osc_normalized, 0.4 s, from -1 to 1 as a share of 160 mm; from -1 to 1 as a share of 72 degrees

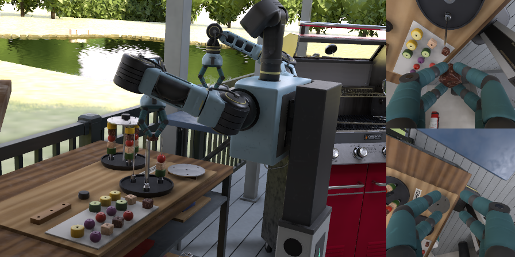R 443 -373 338, -1 0 -100, -88 -48 0, 27, tips 19 -22 131, 19 22 131, -19 22 131, -19 -22 131. L 389 122 238, -23 26 -94, -75 -67 0, 6, tips 19 11 131, 19 -11 130, -19 -12 131, -19 11 131. Base. Camera -467 1403 639, 47 -85 -24, -87 -50 6

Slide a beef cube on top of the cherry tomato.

[-0.001, -0.003, 0.000, 0.000, 0.000, 0.000, 0.51, 0.000, 0.000, 0.000, 0.000, 0.000, 0.000, 0.000, 0.000, 0.000, 0.000, 0.000, 0.000, 0.100, -0.300, 0.014, -0.003, -0.003, -0.527, 1.00, 0.000, 0.000, 0.000, 0.000, 0.000, 0.000, 0.000, 0.000, 0.000, 0.000, 0.000, 0.000, 0.000, 0.000, 0.000]
